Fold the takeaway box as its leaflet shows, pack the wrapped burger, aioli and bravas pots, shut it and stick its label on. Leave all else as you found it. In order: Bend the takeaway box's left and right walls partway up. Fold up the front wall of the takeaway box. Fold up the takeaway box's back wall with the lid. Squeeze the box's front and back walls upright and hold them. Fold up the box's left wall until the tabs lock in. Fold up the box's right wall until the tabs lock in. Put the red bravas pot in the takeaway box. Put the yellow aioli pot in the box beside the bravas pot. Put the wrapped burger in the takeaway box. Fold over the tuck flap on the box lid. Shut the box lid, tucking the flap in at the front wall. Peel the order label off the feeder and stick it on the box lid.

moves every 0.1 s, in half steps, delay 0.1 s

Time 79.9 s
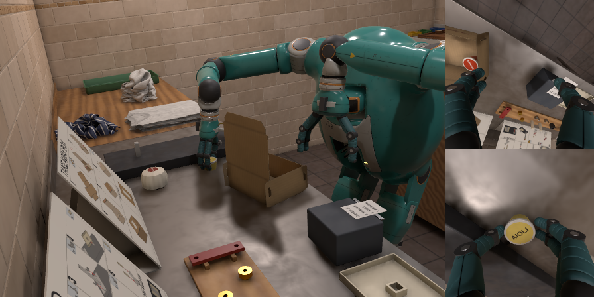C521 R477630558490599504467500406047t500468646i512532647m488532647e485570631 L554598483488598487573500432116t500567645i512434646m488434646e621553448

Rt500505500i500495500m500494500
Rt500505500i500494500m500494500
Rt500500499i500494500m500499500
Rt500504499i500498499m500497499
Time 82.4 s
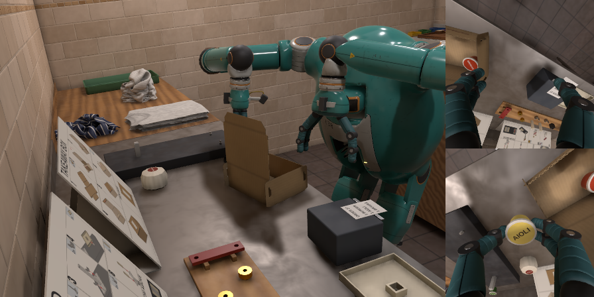C521 R504606543489599499512500401035t500474645i512526646m488526647e484559616 L554598484488598487573500432116t500567645i512434646m488434646e621552448

R579504409500448500500
R573504413498452500500
R566502422498456500500
R550500439498466500500
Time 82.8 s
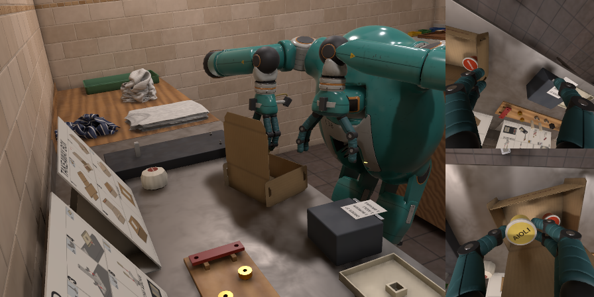C521 R521607524491599495547500412035t500474645i512526646m488526647e489559594 L554598483488598487573500432116t500567645i512434646m488434646e621552448

R536500455500474500500
R518500476
hold
R500500502498500500500
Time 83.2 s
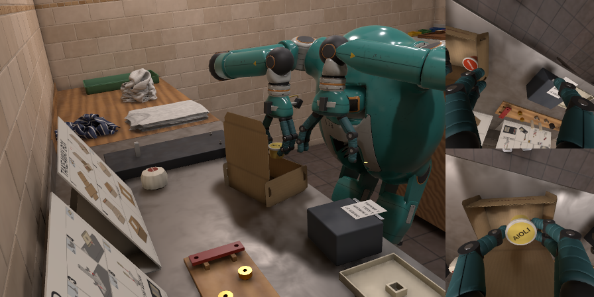C521 R528607516491599494560501420035t500474645i512526646m488526647e494559583 L554598483488598487573500432116t500567645i512434646m488434646e621552448

R500500502
R498504500
R496522496
R494542495500502500500
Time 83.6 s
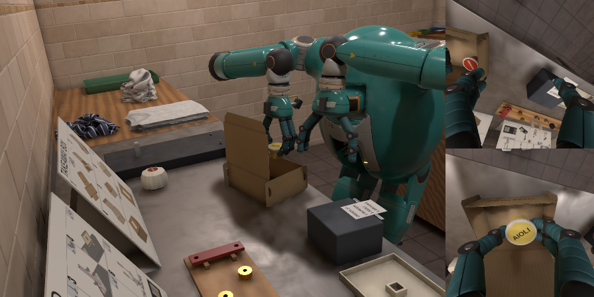C521 R528607516491599493560500420035t500474645i512526646m488526647e494559584 L554598484488598487573500432116t500567645i512434646m488434646e621552448

R496558496
R498566498
R500566500
R500562500
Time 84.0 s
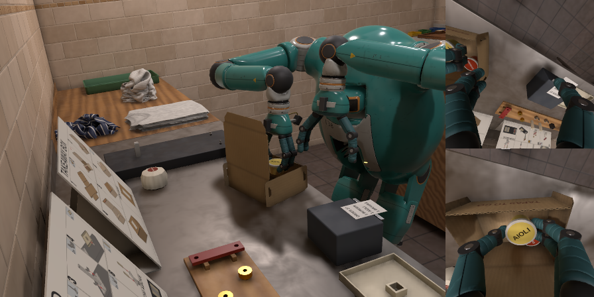C521 R527620516491599494559500420035t500474645i512526646m488526647e494566584 L554598484488598487573500432116t500567645i512434646m488434646e621552448

R500548500e500520502
R500532500
R500514500
hold
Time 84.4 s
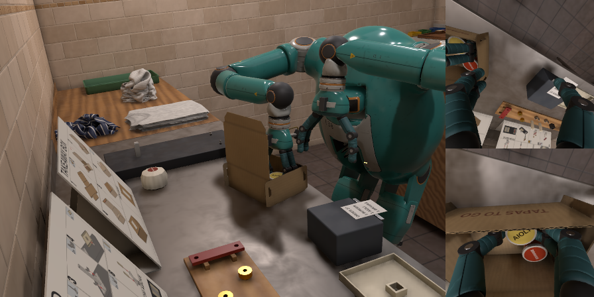C521 R527629516491599494560500420035t500474645i512526646m488526647e494571584 L554598483488598487573500432116t500567645i512434646m488434646e621553448

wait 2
Rt500506499i500495499m500494499
Rt500501500i500499500m500499500
Rt500499500i500502500m500502500
Rt500498500i500503500m500503500
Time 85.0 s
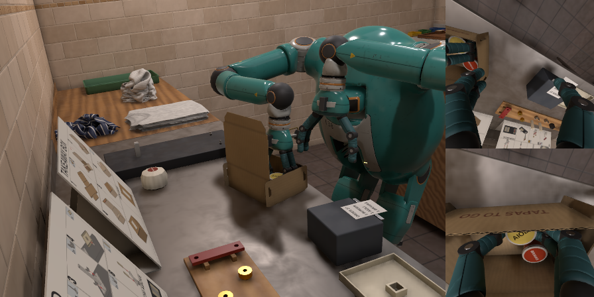C521 R527630516491599493560500420037t500473645i512527647m488527647e494571584 L554598483488598487573500432116t500567645i512434646m488434646e621552448

Rt500497500i500504500m500504500
Rt500492500i500507500m500508500
Rt500492500i500507500
hold
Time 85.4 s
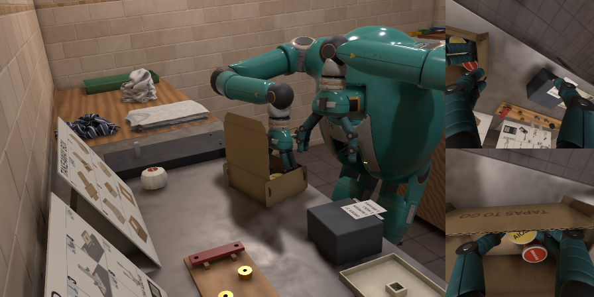C521 R527629516491599493560500420046t500469645i512531647m488532647e494571584 L554598483488598487573500432116t500567645i512434646m488434646e621552448

hold
hold
R500498500
hold
R500494500493500493500
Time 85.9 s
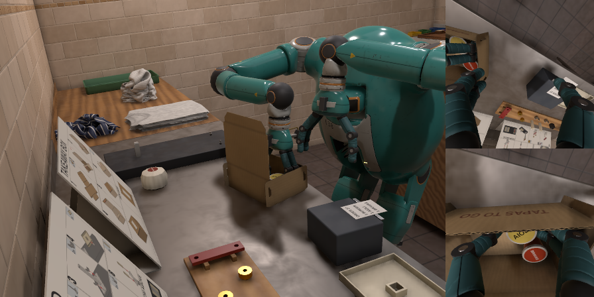C521 R527629516491599493560500420056t500463645i512536647m488536647e494571584 L554598484488598487573500432116t500567645i512434646m488434646e621552448

R502490498477498484500
R504490496466496475500
R507490495461494470500
R507486495462494472500
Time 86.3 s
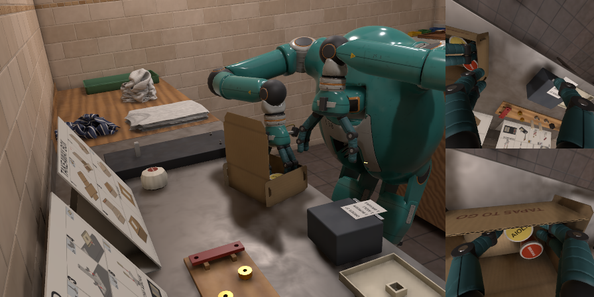C521 R528628515502598480560482422056t500463645i512536647m488536647e491574592 L554598483488598487573500432116t500567645i512434646m488434646e621552448

R504482496468496479500
R500472500481498488500
R493458509500500500500
R488438517513500507500
